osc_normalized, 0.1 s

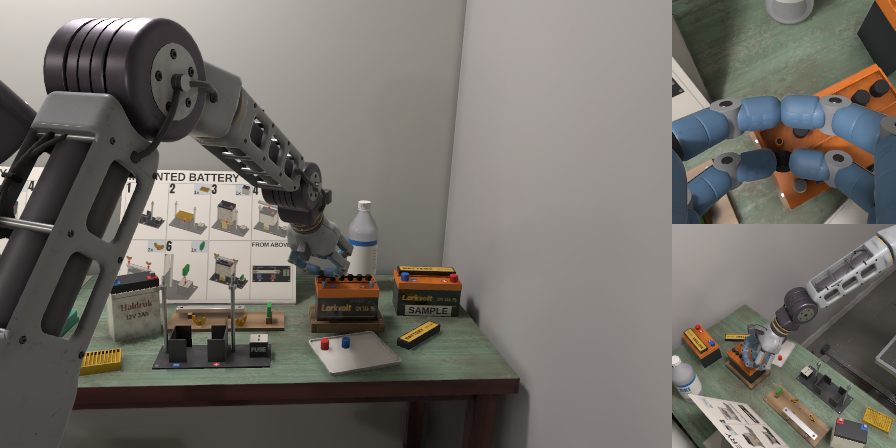R 660 671 114, 30 59 -75, 89 -45 0, 0, tips 18 -7 130, 18 5 130, -18 10 130, -18 -13 131. Camera 565 -303 454, 11 96 -25, 99 -10 4

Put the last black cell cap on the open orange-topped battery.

[0.020, -0.064, 0.001, -0.077, 0.029, 0.065, 1.00, 0.000, 0.000, 0.000, 0.000, 0.000, 0.000, 0.000, 0.000, 0.000, 0.000, 0.000, 0.000]
